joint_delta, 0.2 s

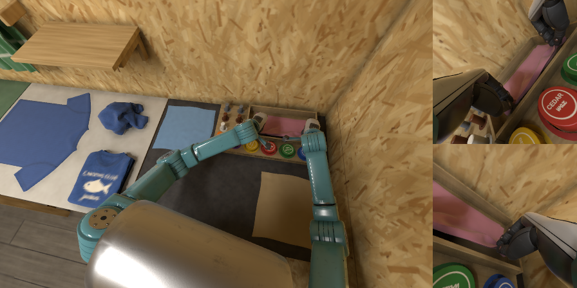R joints 61 9 -34 73 6 -69 33, 722 -146 40, 21 -2 -98, 98 -5 21, 0, tips 14 37 124, 21 46 124, 4 45 124. L joints 64 8 -51 80 9 -74 47, 673 40 43, 21 -1 -98, -98 5 -21, 0, tips 15 -37 123, 21 -46 124, 6 -45 124. Torso joints 215. Base. Camera 186 -28 781, 41 25 -88, 42 -90 -6

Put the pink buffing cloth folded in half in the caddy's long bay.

R501500500501500498500505t501497500i500513502m500512500 L501500500498501501499505t501503501i500490500m499486501 B500500500
